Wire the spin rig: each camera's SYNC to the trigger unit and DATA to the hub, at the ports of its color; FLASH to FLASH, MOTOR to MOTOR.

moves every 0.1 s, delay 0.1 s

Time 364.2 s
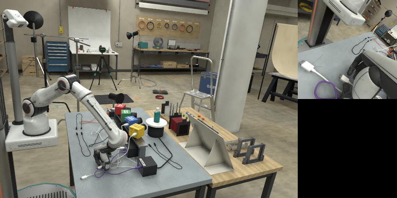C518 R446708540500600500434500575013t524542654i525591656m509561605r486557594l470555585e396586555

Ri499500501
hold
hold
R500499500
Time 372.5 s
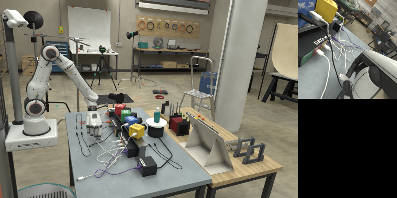C518 R426694603501600499537499407003t524548654i526581656m509564589r486561579l469559572e352550601

R507500507t501509496i502491496
R516501514t501512495i502489495
R525506517
R530511515501501500500t501512495
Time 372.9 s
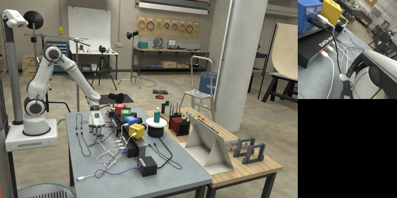C518 R433695608501600499537499407002t524549654i526581656m509564589r486561579l469559572e358553605

R534514513502502499500i502488494
R534513510503502499500
R528507506
R522502503
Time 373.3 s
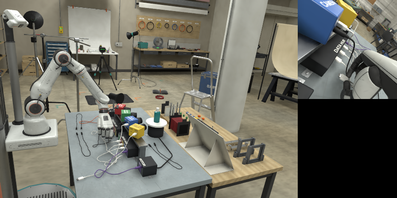C518 R447701612501600501535501406002t524549654i526581656m509564589r486561579l469559572e370559609

R512499501
hold
hold
R499499499
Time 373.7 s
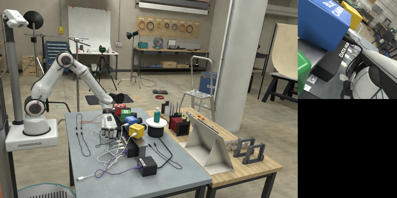C518 R450701613501600502535501406002t524549654i526581656m509564589r486561579l469559572e372560610

hold
R501499500500500498500
R503499502499501497500
R505499503499501497500
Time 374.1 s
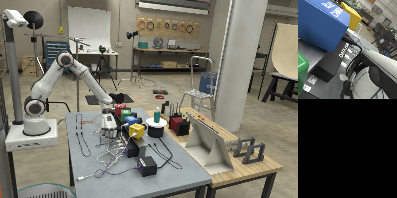C518 R451701613504600501534500406002t524549654i526581656m509564589r486561579l469559572e372560610

R506499503499500498500
R505499502
R503499501500500499500
hold
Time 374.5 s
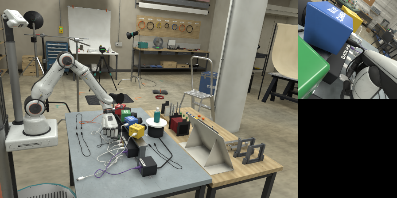C518 R454701614506600500534498406002t524549654i526581656m509564589r486561579l469559572e373561611

hold
R501499500
R502499501
R503500501
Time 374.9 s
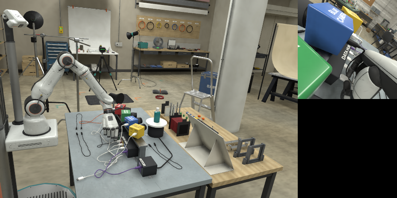C518 R454701614506600500534498406002t524549654i526581656m509564589r486561579l469559572e373561611

R503500501
R503499501
hold
hold
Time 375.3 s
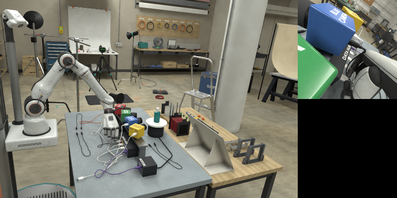C518 R455701615506600500533498406002t523549654i526581657m509564589r486561579l469559572e374562612

R503499501t503515494i503485492
R505499503500500500500t504523489i505478487m500500501r500500501
R506498504499500500500t504526487i505476485
R507498505498500499500i505475485m500501500r499500500
R507499505t505526487i506474484m500500499
